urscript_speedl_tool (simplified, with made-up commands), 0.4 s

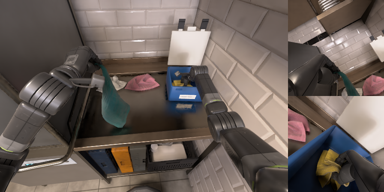R 269 567 643, 0 100 3, 3 -3 100, 20, tips 15 33 124, 21 69 125, 4 68 125, -12 65 121, -27 67 109. L -168 249 400, 15 69 70, 9 70 -71, 0, tips 13 -41 124, 22 -51 126, 2 -47 124, -12 -47 122, -27 -49 109. Base. Head -6 46. Camera 1476, 0 72 70, 100 0 0

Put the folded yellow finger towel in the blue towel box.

right: speedl(in_tool([0.000, -0.012, -0.051, 0.05, 0.00, 0.00]), a=5)
right: rq_move(199)
right: set_thumb([0.000, -0.003, 0.000])
right: set_index([0.000, 0.003, 0.000])
right: set_middle([0.000, 0.001, 0.003])
right: set_ring([0.000, 0.000, 0.000])
right: set_little([0.000, 0.000, 0.000])
left: speedl(in_tool([0.000, 0.000, 0.000, 0.00, 0.00, 0.00]), a=5)
left: rq_move(255)
left: set_thumb([0.000, 0.000, 0.000])
left: set_index([0.000, 0.000, 0.000])
left: set_middle([0.000, 0.000, 0.000])
left: set_ring([0.000, 0.000, 0.000])
left: set_little([0.000, 0.000, 0.000])
set_base([0.000, 0.000, 0.000])
set_head([0.00, 0.00])
